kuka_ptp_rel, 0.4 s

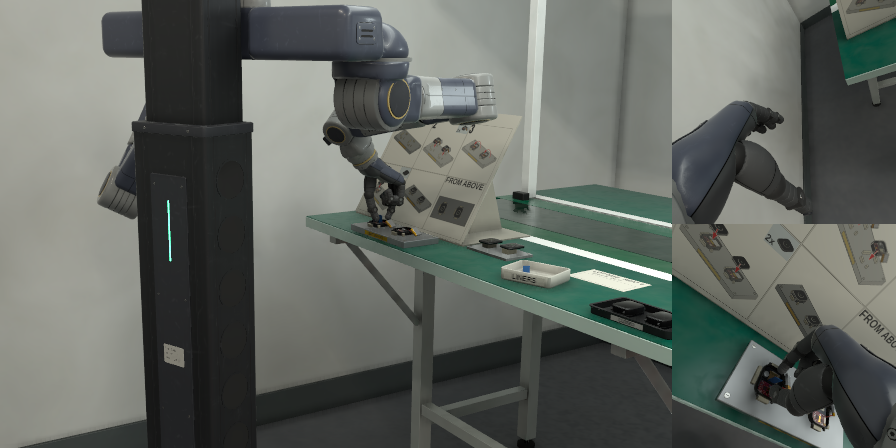R joints 2 86 -102 88 52 -92 115, 485 25 40, 0 0 -100, 91 -41 0, 8, tips 15 30 124, 16 62 125, 6 44 74, -10 40 66, -22 39 59. L joints 85 45 -42 115 56 -105 -7, 376 419 140, 0 0 -100, -100 0 0, 96, tips 15 12 123, 21 -106 124, 4 -106 125, -13 -107 122, -28 -104 102. Torso joints 457. Base. Camera -1082 -975 411, 79 57 -21, 58 -81 0

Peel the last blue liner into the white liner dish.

R: GRIP(1.3)
R: SET_thumb({thumb_x 0.0, thumb_y 3.9, thumb_z 0.0})
R: SET_index({index_x 0.1, index_y -4.0, index_z 0.0})
